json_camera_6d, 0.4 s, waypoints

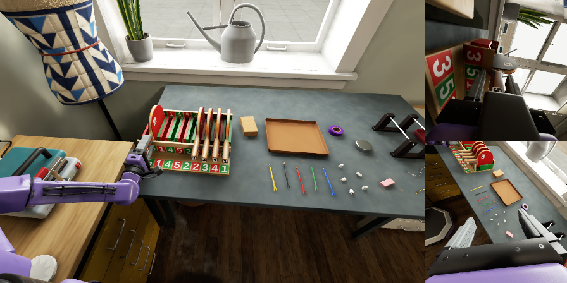R 560 60 376, -48 -5 87, 49 -84 22, 94. L -253 7 745, 10 -73 68, 0 -68 -73, 45. Camera 637, 0 -68 -73
{"right": {"position": [0.560, 0.060, 0.376], "rotation": [-0.726, -0.534, -0.434, 0.491, -0.844, 0.218], "gripper": 0.094}, "left": {"position": [-0.253, 0.007, 0.745], "rotation": [-0.995, -0.074, 0.071, -0.002, -0.681, -0.732], "gripper": 0.045}}

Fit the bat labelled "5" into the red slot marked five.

{"right": {"position": [0.560, 0.060, 0.376], "rotation": [-0.725, -0.535, -0.433, 0.491, -0.843, 0.218], "gripper": 0.094}, "left": {"position": [-0.253, 0.003, 0.741], "rotation": [-0.995, -0.075, 0.071, -0.001, -0.682, -0.732], "gripper": 0.000}}
